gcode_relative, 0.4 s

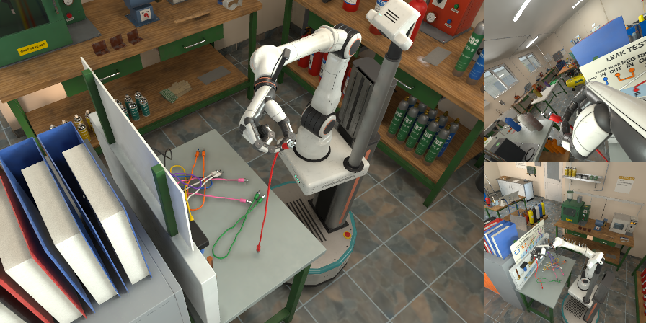R 466 391 659, -20 90 -38, 98 22 1, 0, tips 24 55 154, 27 73 156, 9 64 89, -14 61 79, -31 59 72. Base. Camera 831 953 1409, -26 -58 -77, -92 39 1

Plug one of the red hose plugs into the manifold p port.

G91 G1 X0.0 Y0.0 Z0.0 A0.0 B0.0 C0.0 S0.2
